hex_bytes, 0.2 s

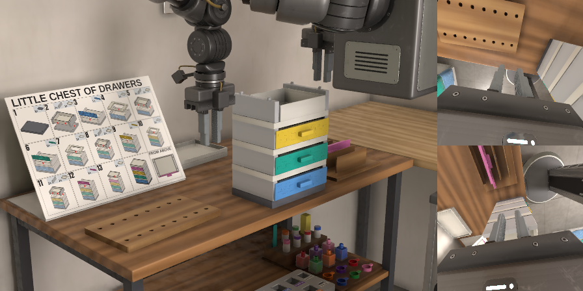R 264 300 1677, 0 100 -1, 69 0 -73, 21. L -20 393 1423, 0 100 0, 73 0 69, 24. Camera 1361, 0 28 96, 100 0 0

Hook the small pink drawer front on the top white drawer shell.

9487659AA800800800CF9800800800800800800C8A
